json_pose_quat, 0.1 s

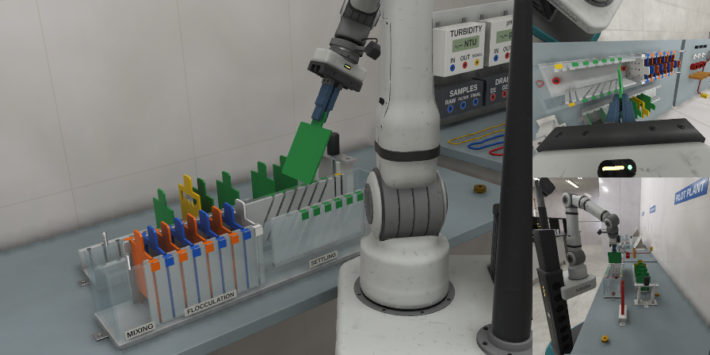R 205 -279 1101, 38 33 -86, 66 56 51, 3. Base. Camera 138 931 1422, 14 -93 -35, -99 -13 -7
{"arm": {"position": [0.205, -0.279, 1.101], "rotation": [0.108, 0.404, 0.876, 0.239], "gripper": 0.003}, "base": [0.000, 0.000, 0.000]}

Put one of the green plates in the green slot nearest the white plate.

{"arm": {"position": [0.206, -0.276, 1.097], "gripper": 0.000}}
